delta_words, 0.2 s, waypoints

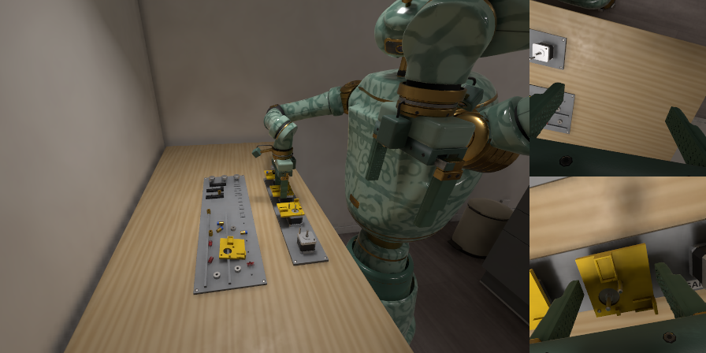R 62 441 751, 1 100 0, -17 0 99, 78. L 197 189 314, -1 100 3, 18 3 -98, 110. Base. Camera 495, 1 47 88, 100 -1 0

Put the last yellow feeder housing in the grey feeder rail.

R right 1 tipaway 0 L left 3 down 8 near 13 tipaway 4 tipleft 2 B500500500
